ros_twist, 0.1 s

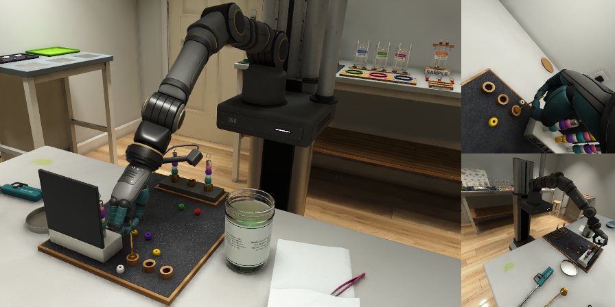R 719 42 817, 12 0 -99, 99 3 12, 0, tips 14 32 90, 16 45 92, 5 37 62. Base. Camera 1120 427 1201, -82 -41 -40, -46 89 4

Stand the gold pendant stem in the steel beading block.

twist: {linear: {x: 0.000, y: 0.000, z: 0.015}, angular: {x: 0.00, y: 0.00, z: 0.00}}
gripper: {position: 0.000}
thumb: {thumb_x: -0.001, thumb_y: 0.009, thumb_z: -0.001}
index: {index_x: -0.005, index_y: -0.007, index_z: -0.010}
middle: {middle_x: 0.000, middle_y: 0.000, middle_z: 0.000}
cmd_vel: {linear: {x: 0.000, y: 0.000}, angular: {z: 0.00}}
